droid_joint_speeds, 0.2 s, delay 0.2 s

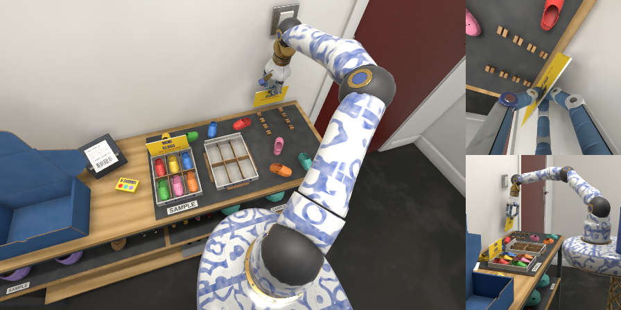R joints 53 60 62 70 -53 67 5, 637 -222 139, 19 -1 -98, 98 1 19, 0, tips 0 -9 147, 5 4 147, -7 4 146. Torso joints 540. Base. Head -17 56. Camera 9 130 732, 53 -16 -83, -29 -96 0

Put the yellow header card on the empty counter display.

[0.21, -0.67, 0.10, 1.12, -0.26, -0.77, 0.90, 1.00, 0.000, 0.000, 0.000, 0.000, 0.000, 0.000, 0.000, 0.000, 0.000, -0.003, 0.000, 0.000, 0.00, 0.00, 0.00]
